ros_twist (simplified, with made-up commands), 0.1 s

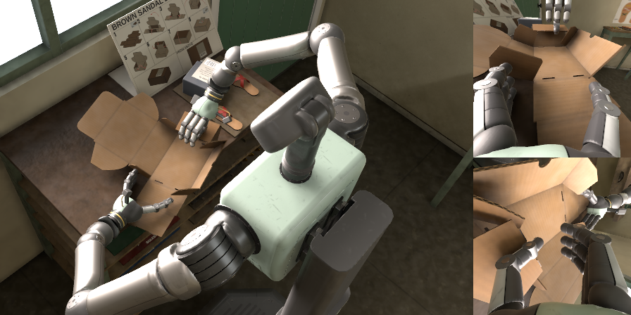R 517 -169 933, -8 69 -72, -9 71 70, 28, tips 0 -24 145, 23 22 147, 0 22 147, -23 22 146. L 499 30 867, 14 -97 -19, -99 -14 -4, 126, tips 0 73 145, 23 -71 147, 0 -71 147, -23 -71 147. Base. Camera -224 608 2348, 34 -47 -81, -74 -67 8

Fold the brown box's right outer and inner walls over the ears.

right_twist: {linear: {x: 0.000, y: 0.000, z: 0.000}, angular: {x: 0.00, y: 0.00, z: 0.00}}
right_gripper: {position: 0.033}
right_thumb: {thumb_x: 0.000, thumb_y: 0.000, thumb_z: 0.000}
right_index: {index_x: 0.000, index_y: 0.000, index_z: 0.000}
right_middle: {middle_x: 0.000, middle_y: 0.000, middle_z: 0.000}
right_ring: {ring_x: 0.000, ring_y: 0.000, ring_z: 0.000}
left_twist: {linear: {x: 0.000, y: 0.000, z: 0.000}, angular: {x: 0.00, y: 0.00, z: 0.00}}
left_gripper: {position: 0.126}
left_thumb: {thumb_x: 0.000, thumb_y: 0.000, thumb_z: 0.000}
left_index: {index_x: 0.000, index_y: 0.000, index_z: 0.000}
left_middle: {middle_x: 0.000, middle_y: 0.000, middle_z: 0.000}
left_ring: {ring_x: 0.000, ring_y: 0.000, ring_z: 0.000}
cmd_vel: {linear: {x: 0.000, y: 0.000}, angular: {z: 0.00}}
